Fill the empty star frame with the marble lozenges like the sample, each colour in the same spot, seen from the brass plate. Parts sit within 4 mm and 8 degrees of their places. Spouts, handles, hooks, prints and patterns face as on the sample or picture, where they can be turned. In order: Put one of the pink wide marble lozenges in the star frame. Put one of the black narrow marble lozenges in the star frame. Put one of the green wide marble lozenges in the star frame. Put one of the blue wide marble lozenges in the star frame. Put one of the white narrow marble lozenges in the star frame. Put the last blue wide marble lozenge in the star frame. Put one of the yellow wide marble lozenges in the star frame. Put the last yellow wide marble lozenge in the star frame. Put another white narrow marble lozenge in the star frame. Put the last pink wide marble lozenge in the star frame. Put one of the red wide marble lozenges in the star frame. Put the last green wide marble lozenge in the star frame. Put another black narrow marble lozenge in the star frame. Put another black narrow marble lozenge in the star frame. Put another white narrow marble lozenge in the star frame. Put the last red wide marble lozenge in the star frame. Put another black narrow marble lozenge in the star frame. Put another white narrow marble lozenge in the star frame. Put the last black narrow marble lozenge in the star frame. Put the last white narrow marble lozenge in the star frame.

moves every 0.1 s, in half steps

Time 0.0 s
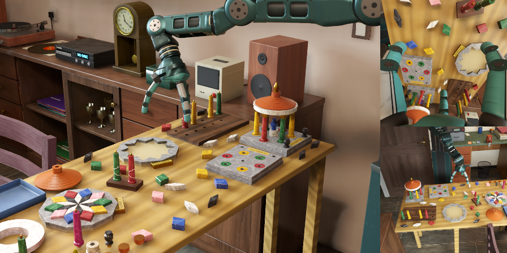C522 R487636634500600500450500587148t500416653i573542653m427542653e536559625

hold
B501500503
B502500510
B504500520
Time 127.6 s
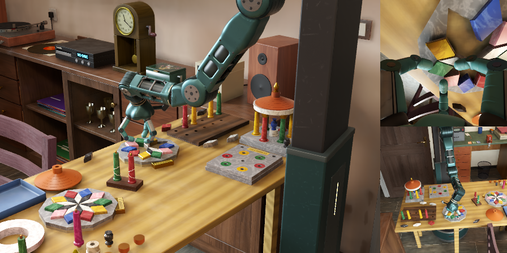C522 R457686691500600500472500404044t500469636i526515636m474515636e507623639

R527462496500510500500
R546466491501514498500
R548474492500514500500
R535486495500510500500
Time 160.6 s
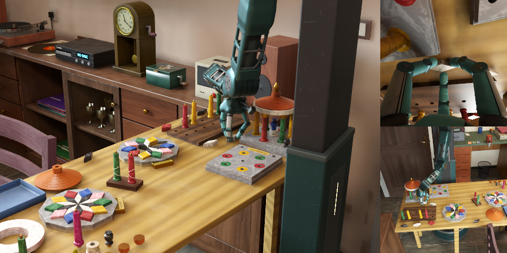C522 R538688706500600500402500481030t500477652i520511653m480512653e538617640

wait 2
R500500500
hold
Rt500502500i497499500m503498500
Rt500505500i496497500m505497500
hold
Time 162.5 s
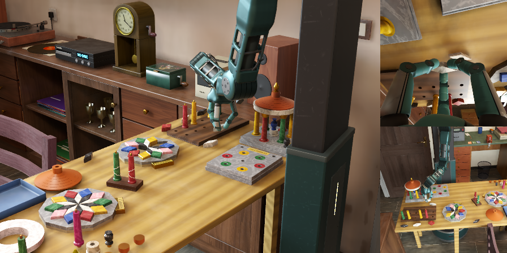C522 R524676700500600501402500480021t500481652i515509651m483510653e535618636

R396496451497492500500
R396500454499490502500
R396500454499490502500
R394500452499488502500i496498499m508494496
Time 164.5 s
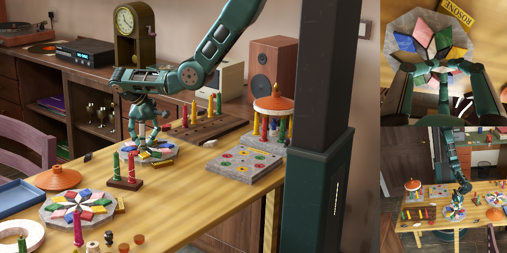C522 R461680670500600500414500449021t500481652i515509652m483510653e504608633

R497506495500478500500i496499499m508493496
R498510496500482500500i496499498m508493496
R498512499i496499498m508493496
R500512500i496499499m508493496
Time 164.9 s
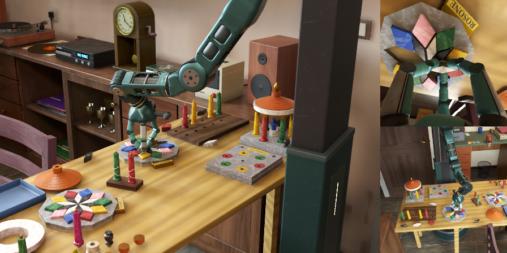C522 R461682669500600500420500440021t500481652i515509652m483510653e505609632

R500508500i497499499m508493496
R500506500i497499499m508493496
Ri496499498m508493496
Ri496499498m507493496
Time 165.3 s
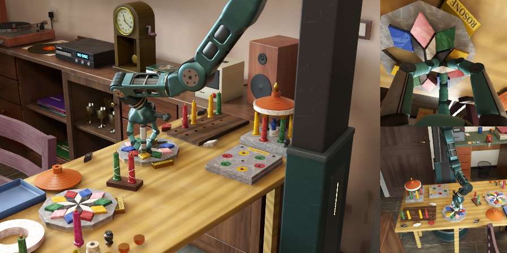C522 R461683669500600500420500440021t500481652i515509652m483510652e504608632

Ri496499498m507493496
Rt500504499i497499499m506495497
Rt500501500i499500500m502498500
Rt500499500i501500500m499500500
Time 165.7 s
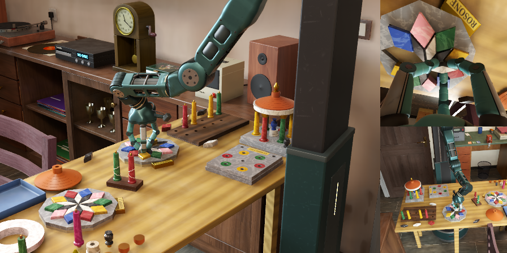C522 R460683669500600500420500440021t500481652i515509652m483510652e504608632

Rt500498500i501501500m499501500
Rt500498500i502501500m498501500
Rt500497500i502501500m498501500
Rt500497500i503502500m497502500
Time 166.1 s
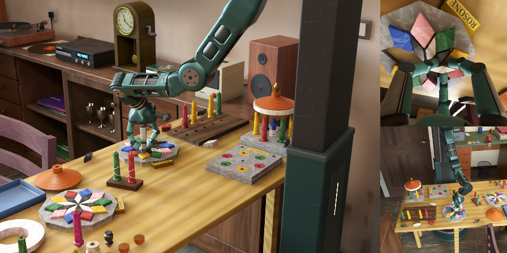C522 R461683669500600500420500440024t500479652i517510652m482510652e504608632

Rt500496500i503502500
Rm497502501
Ri503502500m497502501
Rt500498501i502501501
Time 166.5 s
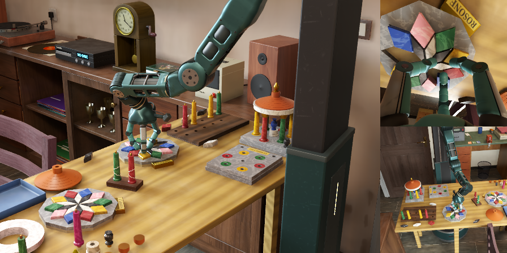C522 R461683669500600500420500440029t500476651i519511651m481511652e504608632

hold
Ri500500501
Rm497502501
R500498500t500493500i506504500m492505501
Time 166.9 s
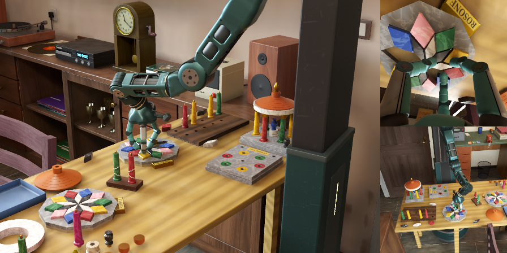C522 R461683669500600500420500440031t500476652i520511652m479512652e504608632

R500486500t500489500i510506500m489506501
R500474500t500493500i508505500m492505500
R500470500t500498501m498501500
R501476498i501500501
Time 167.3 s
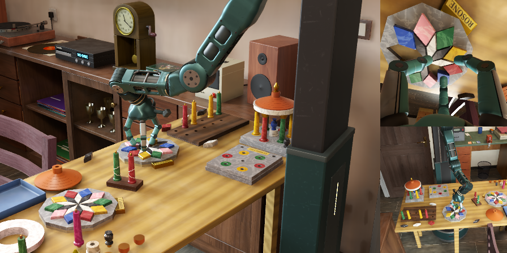C522 R460679669500600500420500440050t500467652i528516652m470517653e505609632

Rt500501500m502499500
R500498500i499500500
hold
hold
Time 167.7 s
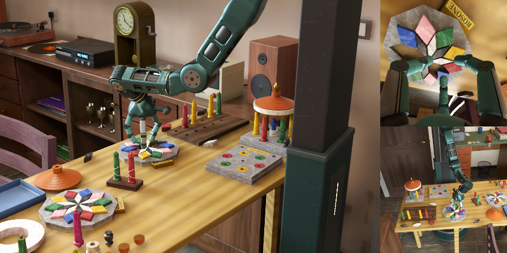C522 R461677669500600500420500440048t500468652i528516653m472516653e506609632

B503500497
B514500487
B529499471
R495504506 B542498458
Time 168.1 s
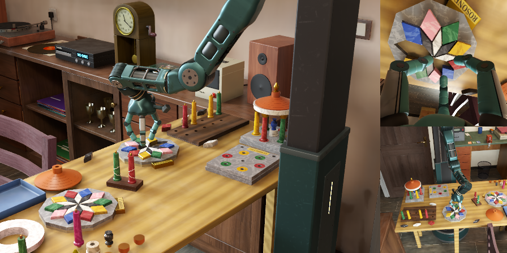C522 R460676675499600500417500444048t500468652i528516652m472516653e502609637

B546498454
R495506509 B542499461
R502500501 B529499472
B512500487
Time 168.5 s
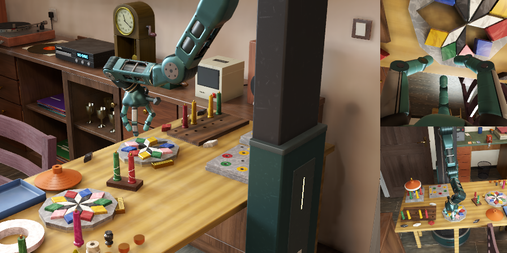C522 R453678700501600499411500453048t500468652i528516652m472516653e493609654

R510490488
hold
hold
hold
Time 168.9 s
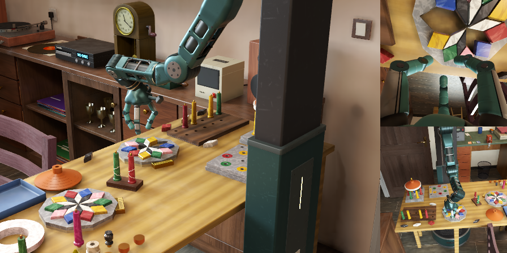C522 R455676698500600500411500454048t500468652i528516652m472516653e493609654

hold
hold
hold
hold
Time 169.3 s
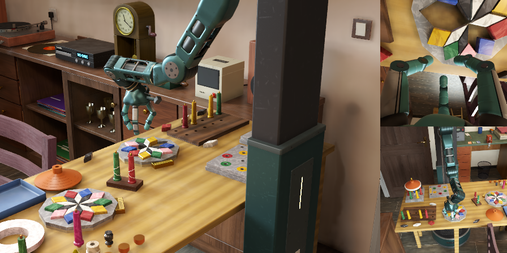C522 R454677699500600500411500454048t500468652i528516652m472516653e493609654

hold
R500500503
R507502516
R519502531
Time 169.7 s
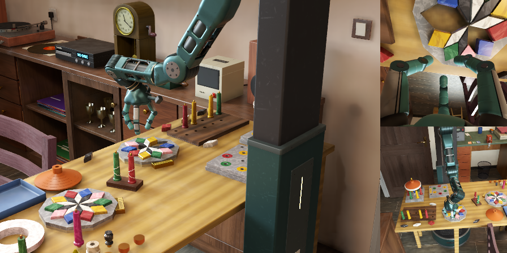C522 R455677700500600500411500454048t500468652i528516652m472516653e493609655

R533500545500498500500
R544498557
R552500569502498501500
R553502577
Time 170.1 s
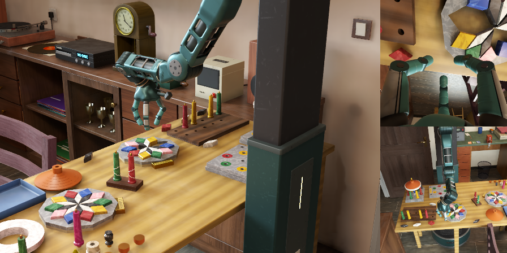C522 R463677711500600500412500453048t500468652i528516652m472516653e496609660

R554502580501498498500
R553504577501496498500
R548510565
R539516553
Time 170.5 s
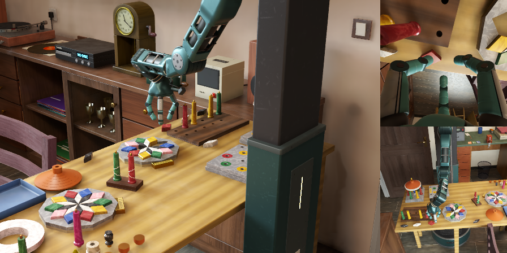C522 R474678727500600500413500451048t500468652i528516652m472516653e499606668

R526520537
R514522521500498500500
R506516508
R502506501
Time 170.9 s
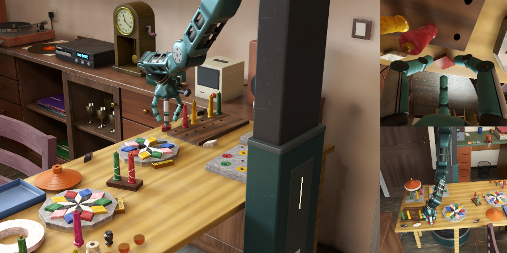C522 R478682733500600499413500450048t500468652i528516652m472516653e499603673

hold
hold
hold
R497508500t500502500i499499500m502499500
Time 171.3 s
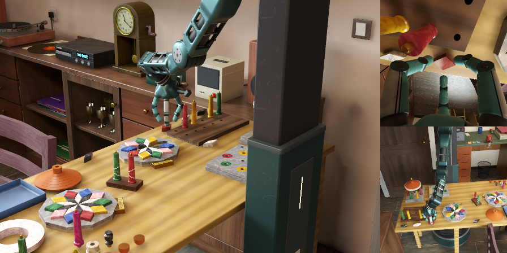C522 R478682733500600500413500450048t500468652i528516652m472516653e499603673

R497516500t500503500i496498499m505497499
R497520500t500502500i499499500m502499500
R499520502t500503499i496498499m504498499
R499516502t500499500i501500500m499501500
